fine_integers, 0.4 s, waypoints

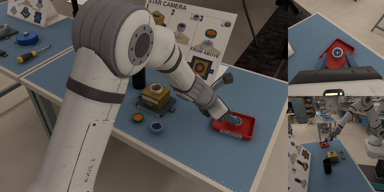R 681 152 923, 69 -19 -70, -27 -96 -1, 58. Camera 155 -208 1499, 38 67 -64, 85 -52 -4
68050,15179,92262,27775,-3899,11728,5830

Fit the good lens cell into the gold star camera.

55357,21741,92133,28779,-1287,11828,6180
